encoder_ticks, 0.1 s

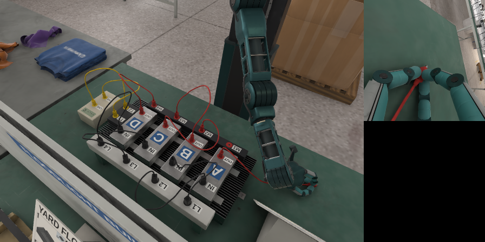R joints -43 46 27 37 -104 -39, 307 466 18, -46 73 -51, 60 68 43, 5, tips 0 -15 151, 4 2 150, -12 7 151. Torso joints 674. Base. Camera 902 279 769, -57 -36 -74, -56 83 3
1563,2570,2357,2472,864,1604,5,0,-15,151,4,2,150,-12,7,151,674,0,0,2048

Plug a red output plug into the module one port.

1575,2532,2464,2481,800,1640,0,0,-9,148,-3,-2,146,-3,2,147,674,0,0,2048
